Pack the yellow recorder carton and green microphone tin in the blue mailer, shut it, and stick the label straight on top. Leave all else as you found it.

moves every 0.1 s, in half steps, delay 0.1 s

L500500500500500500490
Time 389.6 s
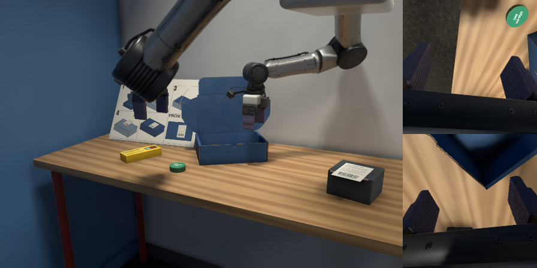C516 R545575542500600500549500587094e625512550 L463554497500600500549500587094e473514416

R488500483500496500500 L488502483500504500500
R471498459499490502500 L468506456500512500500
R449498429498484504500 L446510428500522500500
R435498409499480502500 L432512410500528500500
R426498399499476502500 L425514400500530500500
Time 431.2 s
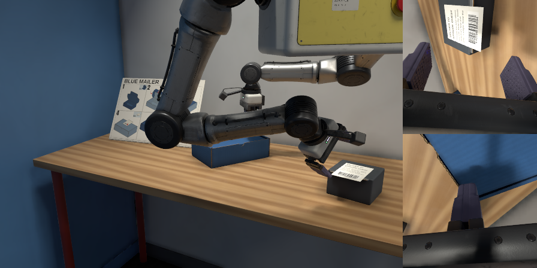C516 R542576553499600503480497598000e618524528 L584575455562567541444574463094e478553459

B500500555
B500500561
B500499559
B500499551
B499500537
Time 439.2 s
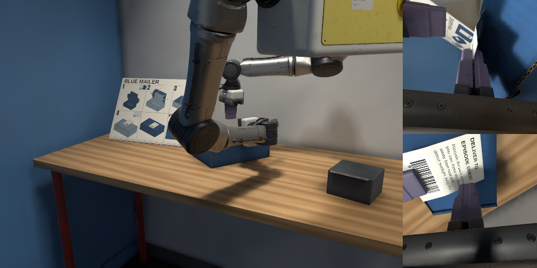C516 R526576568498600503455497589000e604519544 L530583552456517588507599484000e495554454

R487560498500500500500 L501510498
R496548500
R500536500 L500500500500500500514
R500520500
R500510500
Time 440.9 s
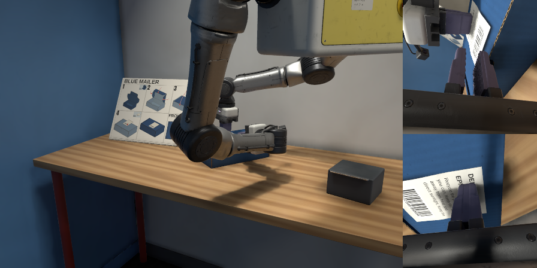C516 R522591568499600503455497589000e597524538 L536584539457517588508598484015e495558446

R517484468 L509428482500500500540
R523494456 L505424489500500500540
R519514465 L506432492500500500540e490494506
R509526482 L504446491502500501540
R500518496 L499468497502498501540
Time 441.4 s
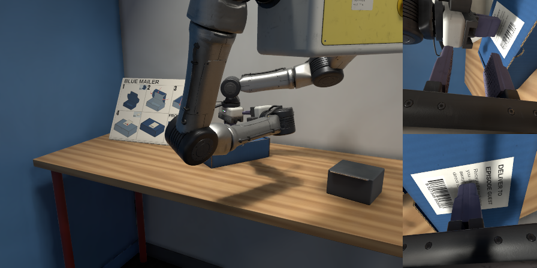C516 R526590560499600503455497589000e604526538 L539567535457518588508598484048e493557445

L498490499500498500538
L501500498500500500500
R499508497
R501498494
R505486485
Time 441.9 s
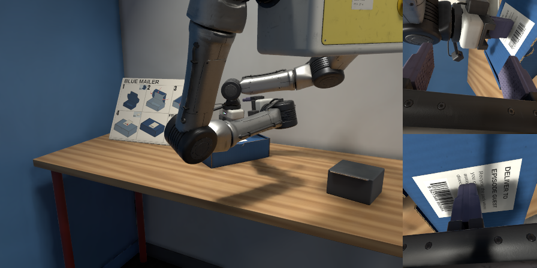C516 R526591559499600503456497590000e604527538 L539563534456518588508598484094e493557446

R515484467
R526496455e537506502
R520516463
R508524484
R500518496 L497500501
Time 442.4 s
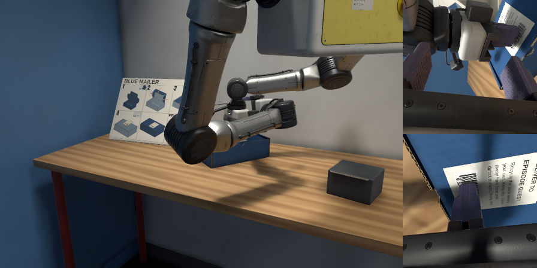C516 R531591551499600503456497590000e610529538 L539563534456518588508598484094e493557446

hold
hold
R498508499
R496496503
R492484512
R480478537
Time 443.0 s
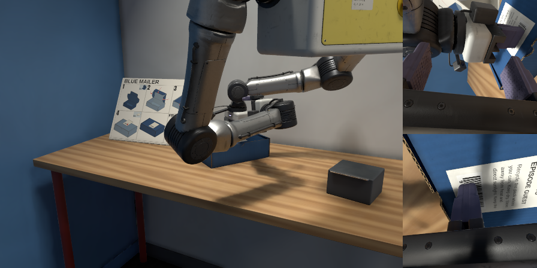C516 R531591551499600503456497590000e610529538 L539563534456517588508598484094e493557446

R470482563
R464492571
R467504564
R480518542
R491526518
